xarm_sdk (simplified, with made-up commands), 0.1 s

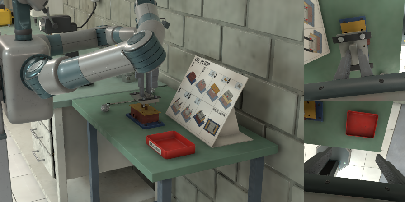R 428 -283 280, 0 0 -100, 0 -100 0, 128. L 558 22 124, 0 0 -100, -100 -3 0, 21. Camera -258 -1834 756, 40 86 -31, 91 -42 0
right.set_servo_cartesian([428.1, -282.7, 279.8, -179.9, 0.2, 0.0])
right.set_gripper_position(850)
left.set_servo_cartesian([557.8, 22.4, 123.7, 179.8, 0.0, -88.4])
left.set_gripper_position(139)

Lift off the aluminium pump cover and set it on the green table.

right.set_servo_cartesian([428.3, -282.4, 280.4, -180.0, 0.1, 0.0])
left.set_servo_cartesian([594.3, 74.7, 129.1, 179.8, 0.0, -88.3])
left.set_gripper_position(0)
